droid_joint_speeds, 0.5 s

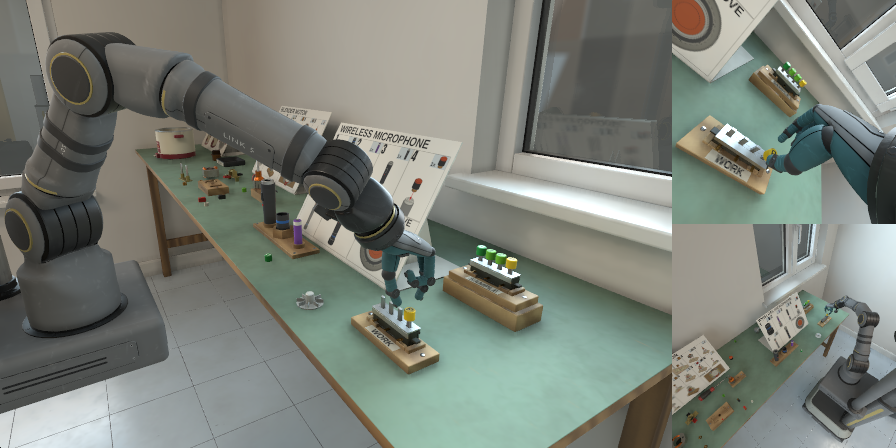R joints 61 30 15 88 30 37 -62, 462 -349 89, 3 0 -100, 99 -14 3, 13, tips 12 22 105, 13 57 105, 5 36 62. Torso joints 434. Base. Camera 100 -743 379, 50 80 -33, 85 -53 -1

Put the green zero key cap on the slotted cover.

[0.13, -0.26, 0.40, 0.30, 0.12, 0.63, -0.90, 0.82, 0.002, -0.003, 0.000, 0.000, 0.000, 0.000, 0.000, 0.000, 0.000, 0.000, 0.000, 0.000, 0.000]
